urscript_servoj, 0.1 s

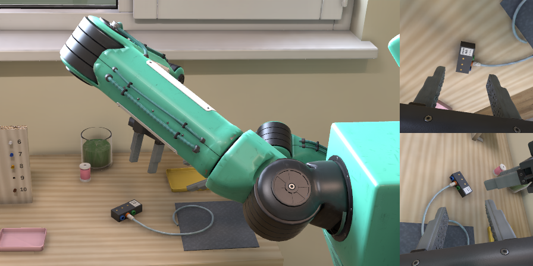R joints 51 -12 -69 99 25 -69 159, 463 335 152, 39 74 -55, 77 6 63, 50. L joints -52 134 31 96 109 -76 -22, 571 433 124, -16 22 -96, -81 -59 0, 56. Torso joints 535. Camera -775 534 901, 88 -15 -46, -14 -99 5
servoj([0.8964, -0.2061, -1.1998, 1.7201, 0.4280, -1.2004, 2.7736]) # right
rq_move(139) # right
servoj([-0.9071, 2.3370, 0.5496, 1.6725, 1.8965, -1.3208, -0.3802]) # left
rq_move(125) # left
set_torso([0.535])

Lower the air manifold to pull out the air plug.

halt
